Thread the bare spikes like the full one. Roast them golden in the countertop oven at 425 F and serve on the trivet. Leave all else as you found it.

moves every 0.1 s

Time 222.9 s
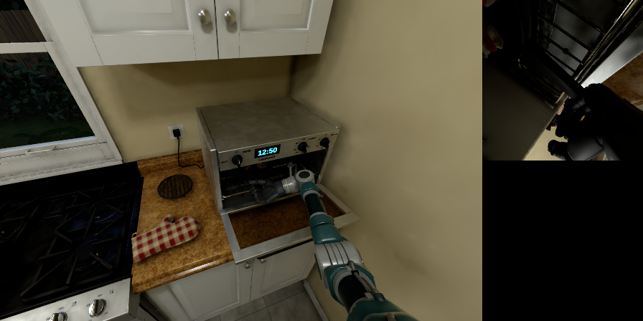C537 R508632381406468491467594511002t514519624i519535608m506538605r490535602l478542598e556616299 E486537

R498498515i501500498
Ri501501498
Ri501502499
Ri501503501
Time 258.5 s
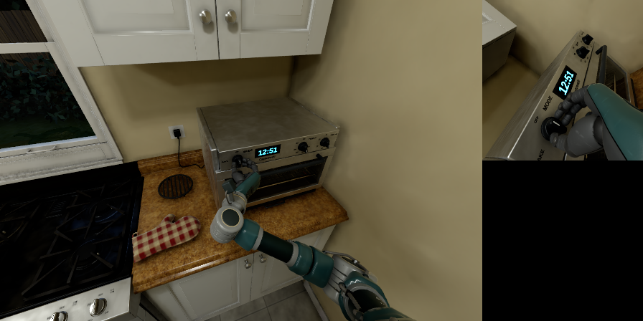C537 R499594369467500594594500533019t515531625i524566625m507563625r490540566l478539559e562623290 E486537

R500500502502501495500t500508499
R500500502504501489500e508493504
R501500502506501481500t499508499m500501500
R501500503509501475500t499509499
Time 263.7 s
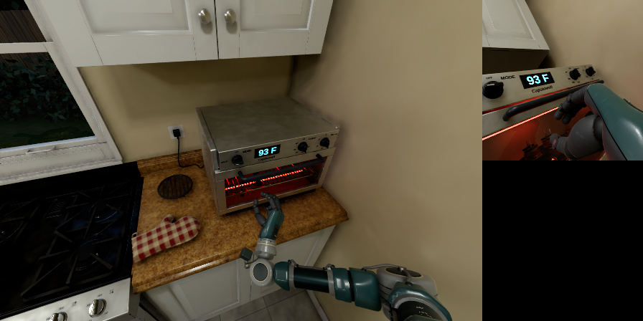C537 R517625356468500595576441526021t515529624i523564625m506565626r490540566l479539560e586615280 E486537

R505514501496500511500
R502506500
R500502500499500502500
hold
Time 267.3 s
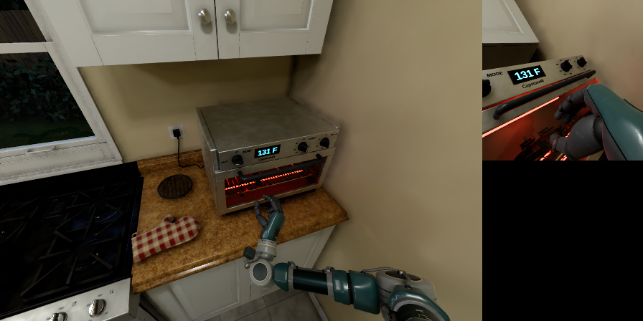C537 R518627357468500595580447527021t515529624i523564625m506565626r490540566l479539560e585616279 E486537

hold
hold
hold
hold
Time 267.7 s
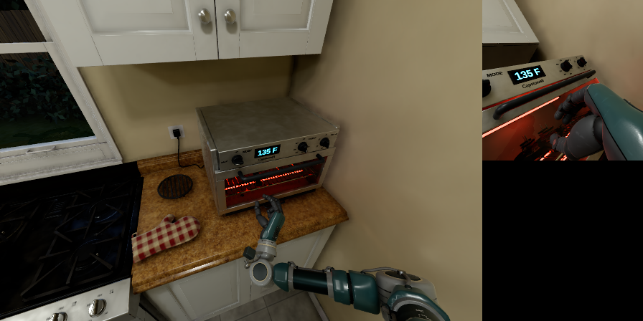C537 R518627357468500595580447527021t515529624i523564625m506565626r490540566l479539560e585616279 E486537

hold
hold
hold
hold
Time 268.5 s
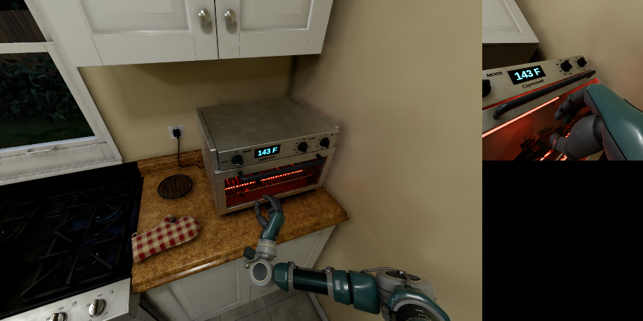C537 R518627357468500595580447527021t515529624i523564625m506565626r490540566l479539560e585616279 E486537

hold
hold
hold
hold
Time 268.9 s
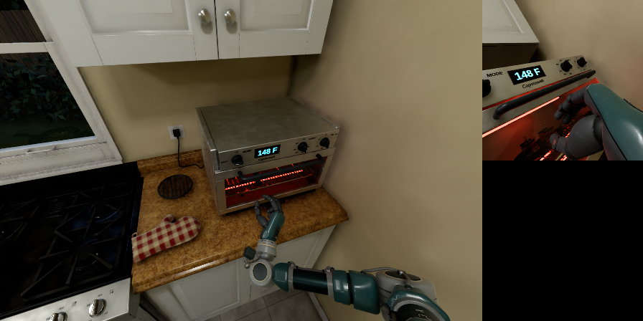C537 R518627357468500595580447527021t515529624i523564625m506565626r490540566l479539560e585616279 E486537

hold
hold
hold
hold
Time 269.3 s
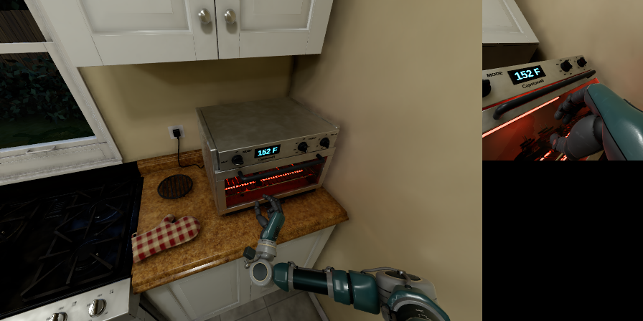C537 R518627357468500595580447527021t515529624i523564625m506565626r490540566l479539560e585616279 E486537

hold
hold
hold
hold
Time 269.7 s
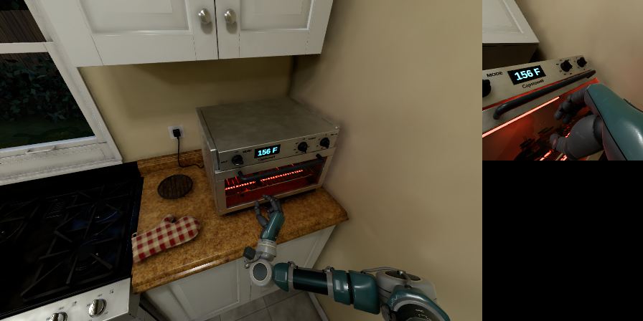C537 R518627357468500595580447527021t515529624i523564625m506565626r490540566l479539560e585616279 E486537

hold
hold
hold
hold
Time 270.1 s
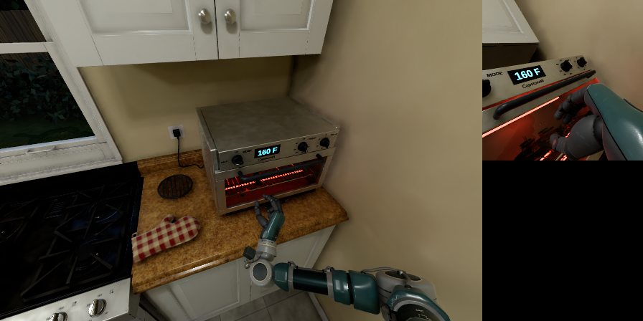C537 R518627357468500595580447527021t515529624i523564625m506565626r490540566l479539560e585616279 E486537

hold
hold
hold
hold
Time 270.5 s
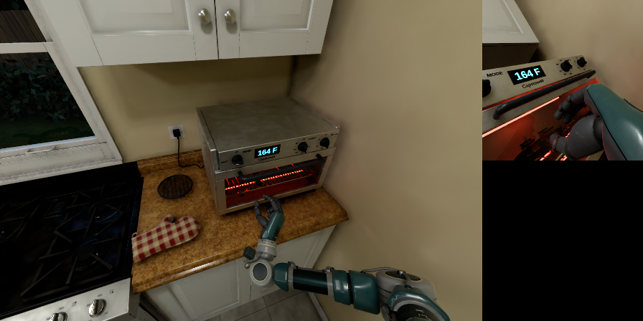C537 R518627357468500595580447527021t515529624i523564625m506565626r490540566l479539560e585616279 E486537

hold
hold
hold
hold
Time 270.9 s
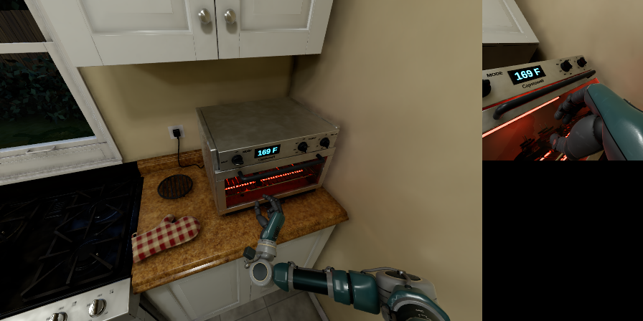C537 R518627357468500595580447527021t515529624i523564625m506565626r490540566l479539560e585616279 E486537

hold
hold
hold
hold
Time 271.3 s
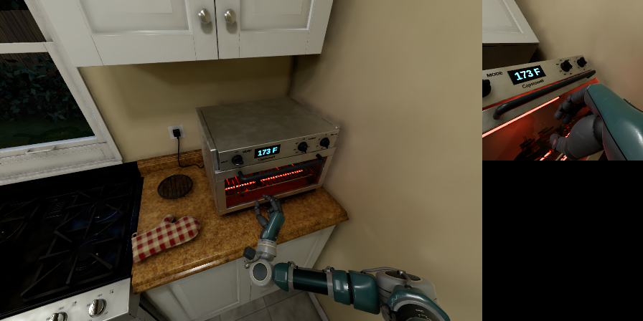C537 R518627357468500595580447527021t515529624i523564625m506565626r490540566l479539560e585616279 E486537

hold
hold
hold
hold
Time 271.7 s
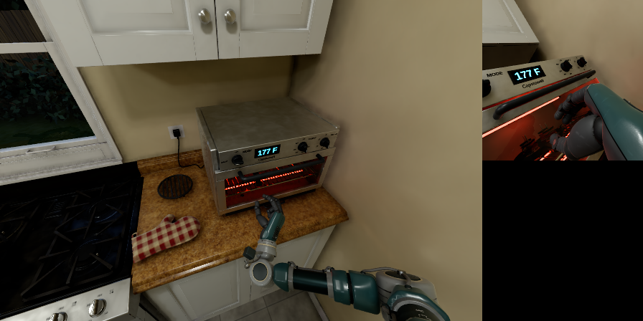C537 R518627357468500595580447527021t515529624i523564625m506565626r490540566l479539560e585616279 E486537

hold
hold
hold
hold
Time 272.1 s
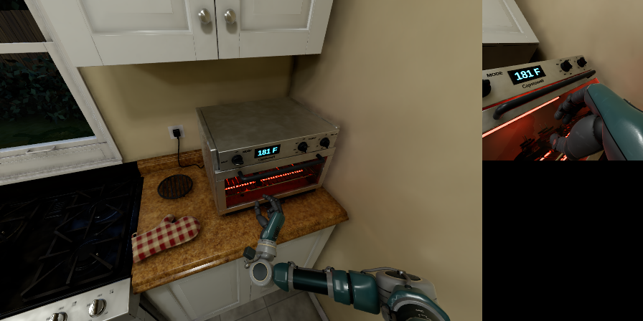C537 R518627357468500595580447527021t515529624i523564625m506565626r490540566l479539560e585616279 E486537

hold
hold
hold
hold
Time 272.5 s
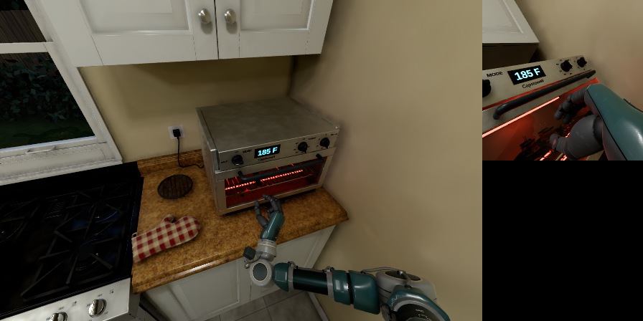C537 R518627357468500595580447527021t515529624i523564625m506565626r490540566l479539560e585616279 E486537

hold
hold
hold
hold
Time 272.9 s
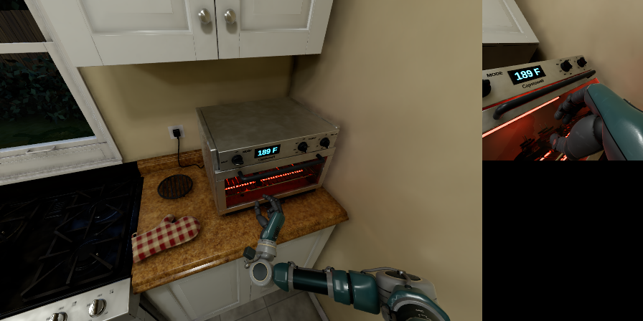C537 R518627357468500595580447527021t515529624i523564625m506565626r490540566l479539560e585616279 E486537

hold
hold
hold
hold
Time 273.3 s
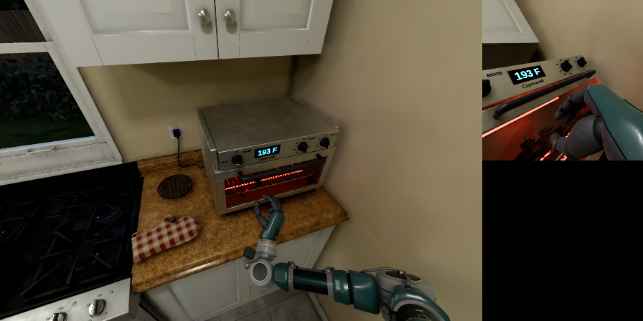C537 R518627357468500595580447527021t515529624i523564625m506565626r490540566l479539560e585616279 E486537

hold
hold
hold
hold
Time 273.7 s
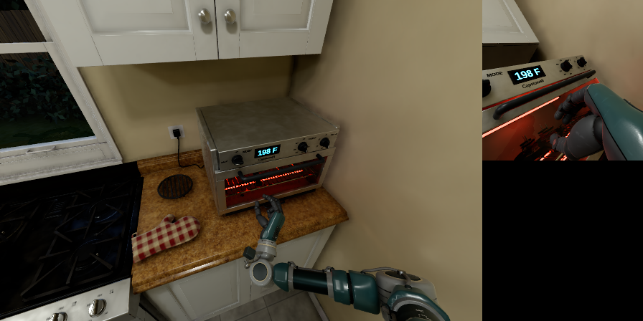C537 R518627357468500595580447527021t515529624i523564625m506565626r490540566l479539560e585616279 E486537

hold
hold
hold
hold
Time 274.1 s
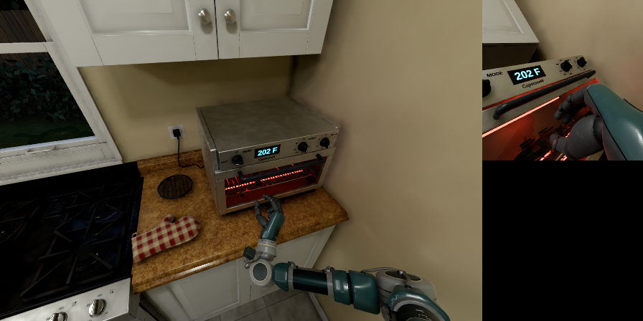C537 R518627357468500595580447527021t515529624i523564625m506565626r490540566l479539560e585616279 E486537

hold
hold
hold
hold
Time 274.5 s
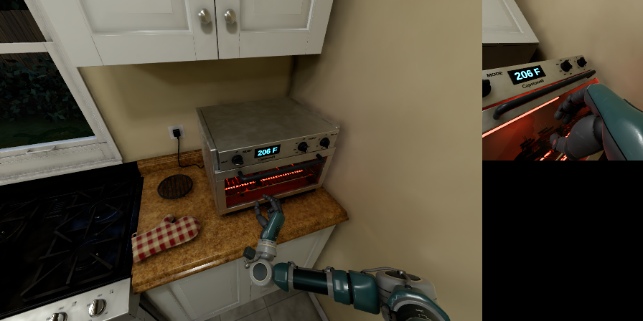C537 R518627357468500595580447527021t515529624i523564625m506565626r490540566l479539560e585616279 E486537

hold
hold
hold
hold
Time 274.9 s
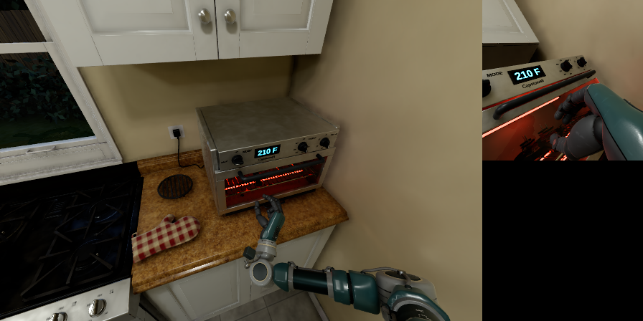C537 R518627357468500595580447527021t515529624i523564625m506565626r490540566l479539560e585616279 E486537

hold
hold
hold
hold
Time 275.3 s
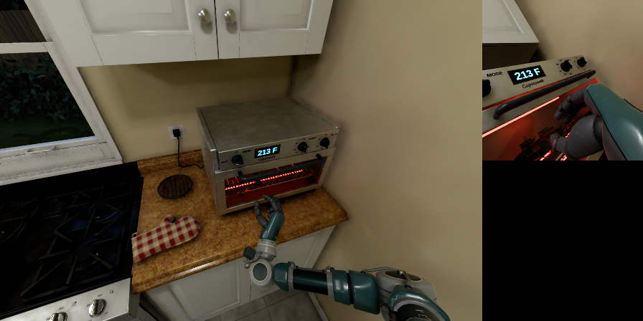C537 R518627357468500595580447527021t515529624i523564625m506565626r490540566l479539560e585616279 E486537

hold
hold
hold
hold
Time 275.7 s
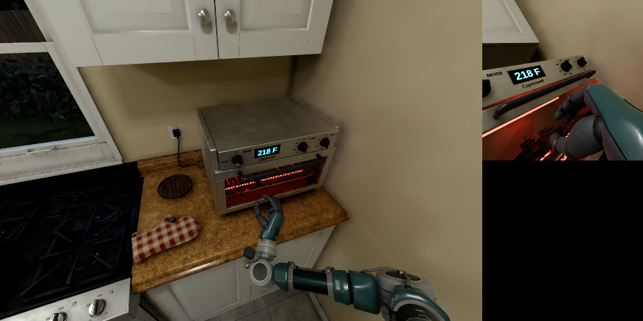C537 R518627357468500595580447527021t515529624i523564625m506565626r490540566l479539560e585616279 E486537

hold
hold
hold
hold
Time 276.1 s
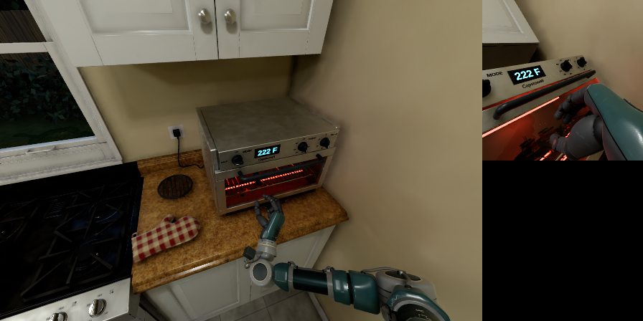C537 R518627357468500595580447527021t515529624i523564625m506565626r490540566l479539560e585616279 E486537

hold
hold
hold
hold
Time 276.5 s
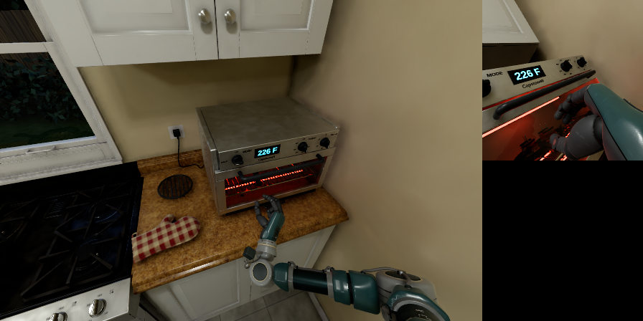C537 R518627357468500595580447527021t515529624i523564625m506565626r490540566l479539560e585616279 E486537

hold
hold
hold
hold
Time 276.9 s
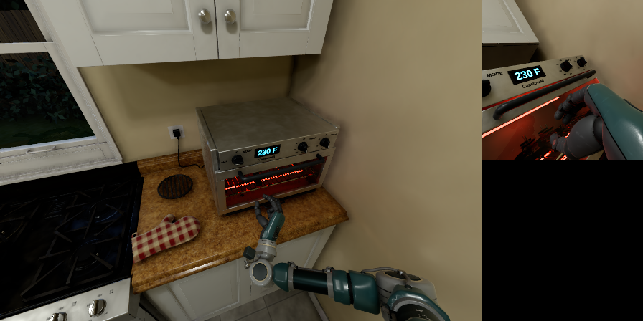C537 R518627357468500595580447527021t515529624i523564625m506565626r490540566l479539560e585616279 E486537

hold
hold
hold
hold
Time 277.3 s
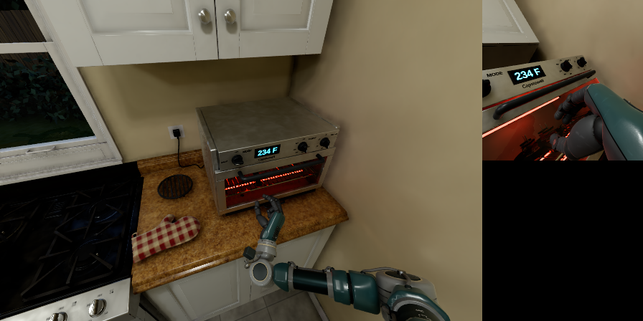C537 R518627357468500595580447527021t515529624i523564625m506565626r490540566l479539560e585616279 E486537

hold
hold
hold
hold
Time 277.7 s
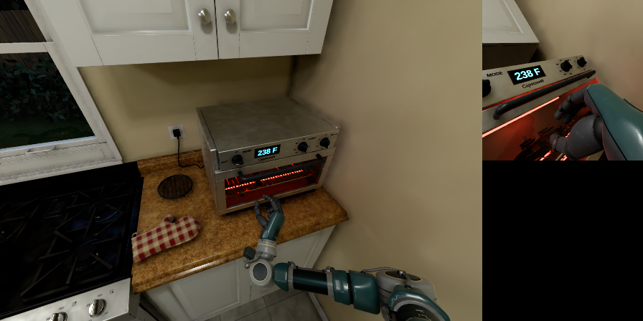C537 R518627357468500595580447527021t515529624i523564625m506565626r490540566l479539560e585616279 E486537

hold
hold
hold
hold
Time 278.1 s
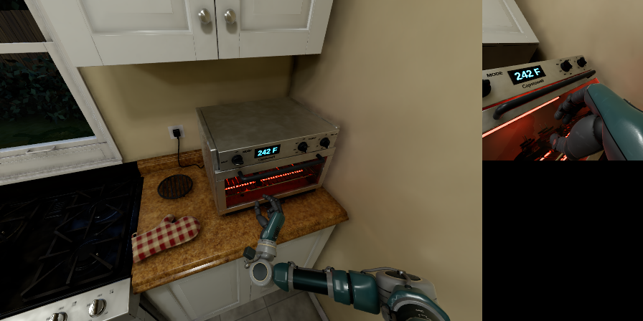C537 R518627357468500595580447527021t515529624i523564625m506565626r490540566l479539560e585616279 E486537

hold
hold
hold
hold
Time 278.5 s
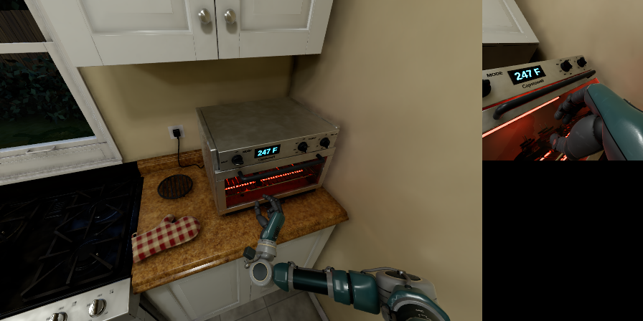C537 R518627357468500595580447527021t515529624i523564625m506565626r490540566l479539560e585616279 E486537

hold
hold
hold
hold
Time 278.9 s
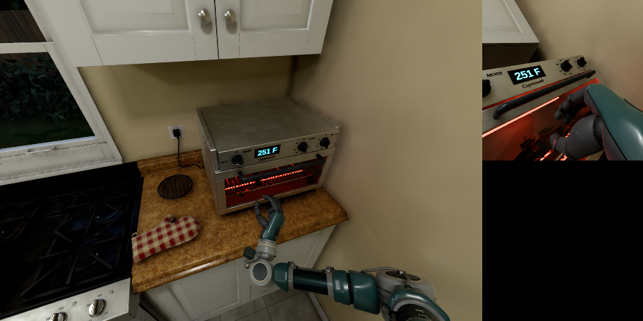C537 R518627357468500595580447527021t515529624i523564625m506565626r490540566l479539560e585616279 E486537

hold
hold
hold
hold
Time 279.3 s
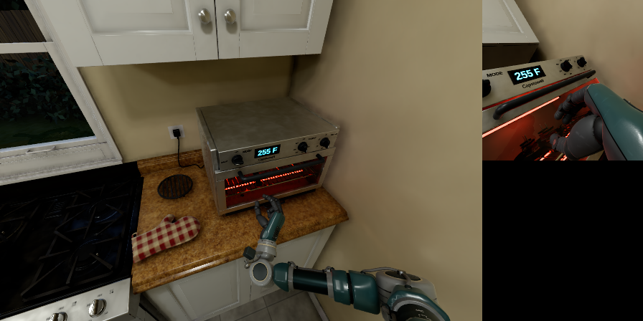C537 R518627357468500595580447527021t515529624i523564625m506565626r490540566l479539560e585616279 E486537

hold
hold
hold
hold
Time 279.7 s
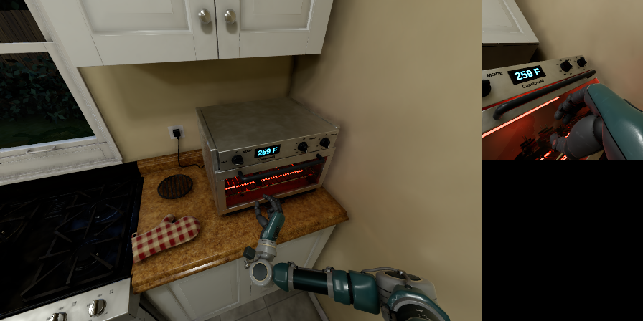C537 R518627357468500595580447527021t515529624i523564625m506565626r490540566l479539560e585616279 E486537

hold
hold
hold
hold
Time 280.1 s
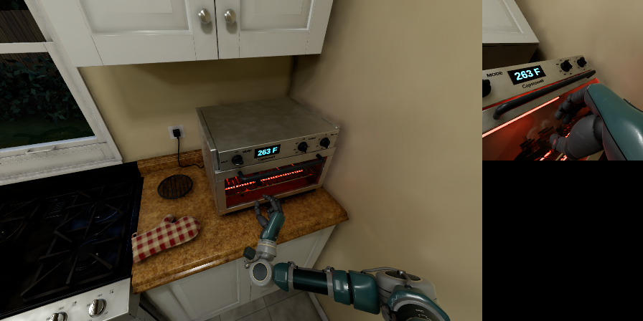C537 R518627357468500595580447527021t515529624i523564625m506565626r490540566l479539560e585616279 E486537

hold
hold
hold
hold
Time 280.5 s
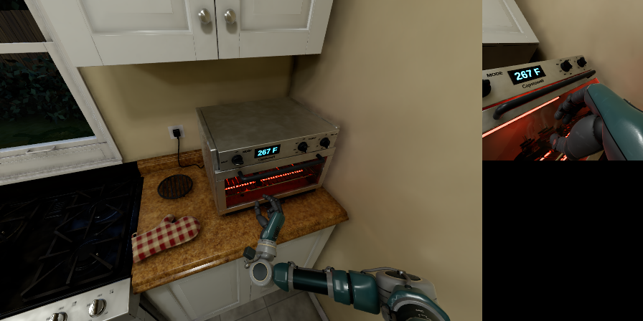C537 R518627357468500595580447527021t515529624i523564625m506565626r490540566l479539560e585616279 E486537

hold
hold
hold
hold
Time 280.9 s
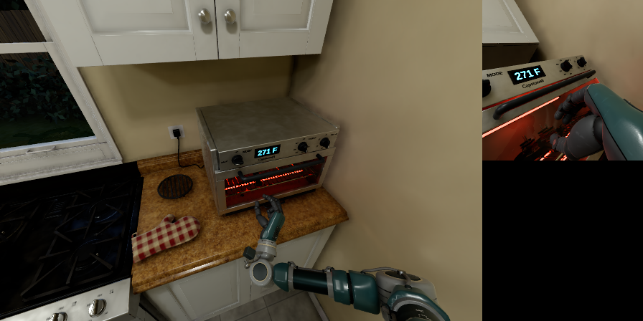C537 R518627357468500595580447527021t515529624i523564625m506565626r490540566l479539560e585616279 E486537

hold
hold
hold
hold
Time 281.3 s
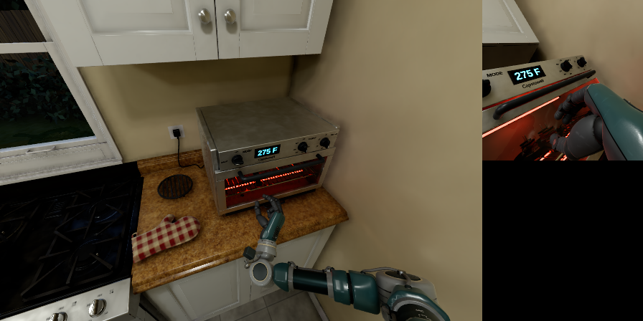C537 R518627357468500595580447527021t515529624i523564625m506565626r490540566l479539560e585616279 E486537

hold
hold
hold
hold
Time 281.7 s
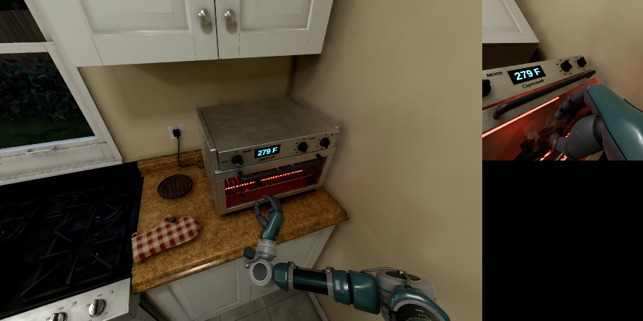C537 R518627357468500595580447527021t515529624i523564625m506565626r490540566l479539560e585616279 E486537

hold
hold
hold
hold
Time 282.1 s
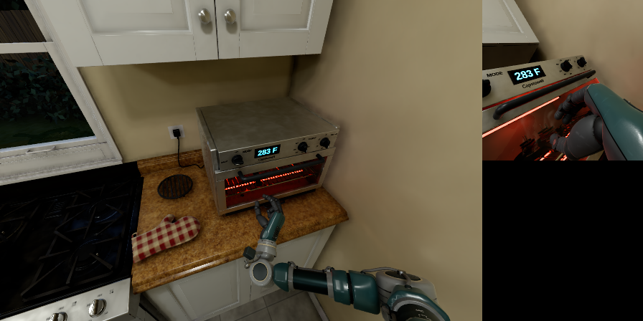C537 R518627357468500595580447527021t515529624i523564625m506565626r490540566l479539560e585616279 E486537

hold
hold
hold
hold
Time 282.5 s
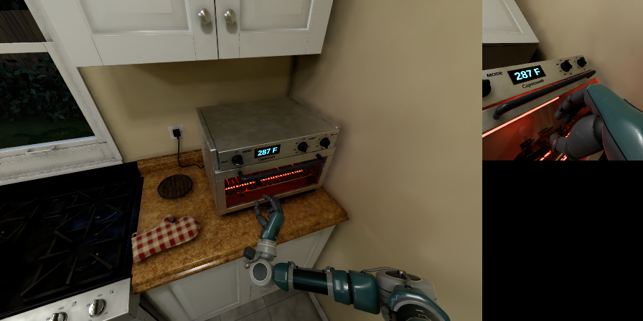C537 R518627357468500595580447527021t515529624i523564625m506565626r490540566l479539560e585616279 E486537

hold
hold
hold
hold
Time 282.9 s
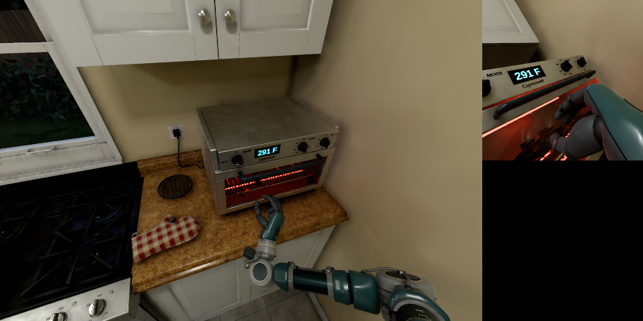C537 R518627357468500595580447527021t515529624i523564625m506565626r490540566l479539560e585616279 E486537

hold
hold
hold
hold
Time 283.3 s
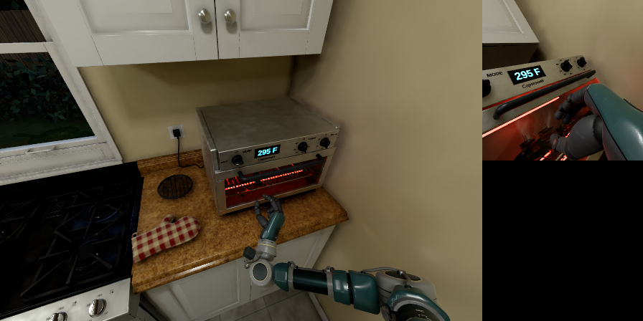C537 R518627357468500595580447527021t515529624i523564625m506565626r490540566l479539560e585616279 E486537

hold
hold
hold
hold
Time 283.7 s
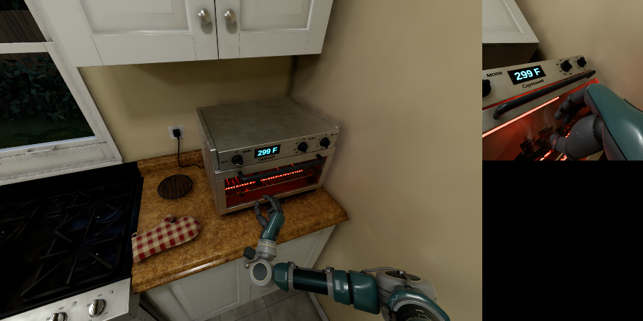C537 R518627357468500595580447527021t515529624i523564625m506565626r490540566l479539560e585616279 E486537

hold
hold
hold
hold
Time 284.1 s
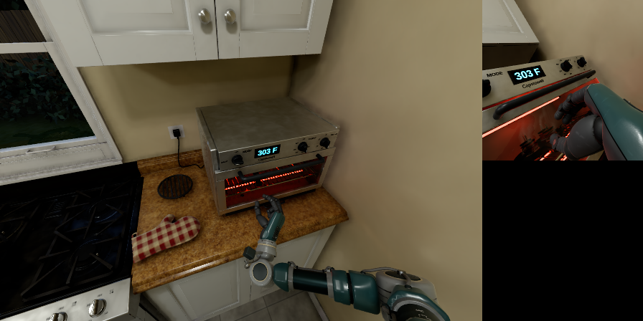C537 R518627357468500595580447527021t515529624i523564625m506565626r490540566l479539560e585616279 E486537

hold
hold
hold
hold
